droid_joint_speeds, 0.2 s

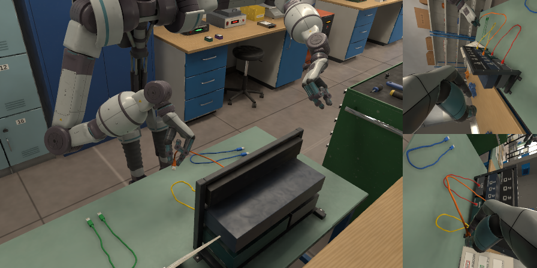R joints 12 27 -30 140 3 -96 -29, 453 -151 964, 36 -53 -77, 58 77 -26, 0, tips 19 43 153, 24 72 156, 9 55 79. L joints 127 80 -135 108 -36 21 58, 666 401 1123, 76 -3 -64, 0 100 -6, 12, tips 21 -35 153, 23 -81 155, 9 -54 93. Torso joints 564. Base. Camera 1205 -675 1710, -63 54 -57, 63 78 4

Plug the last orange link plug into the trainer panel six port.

[0.24, 0.32, 0.30, -0.14, 1.06, 0.72, -0.60, 1.00, 0.000, 0.000, 0.000, 0.000, 0.000, 0.000, 0.000, 0.000, 0.000, 0.01, 0.00, 0.00, 0.00, -0.01, 0.00, 0.01, 0.90, 0.000, 0.000, 0.000, 0.000, 0.000, 0.000, 0.000, 0.000, 0.000, 0.000, 0.000, 0.000, 0.00]
